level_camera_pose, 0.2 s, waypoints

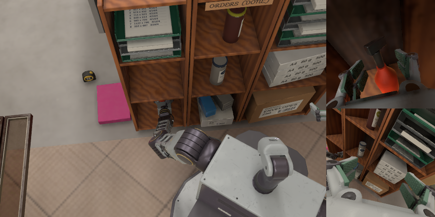R 565 1144 582, -29 46 84, 89 -18 41, 112. L -79 1814 982, -7 29 95, 100 0 8, 82. Camera 2007, -4 90 44, 100 4 0
R641786395471546584589482541112 L480953496493529595600500508082

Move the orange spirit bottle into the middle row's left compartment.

L480954500492530595600500508082
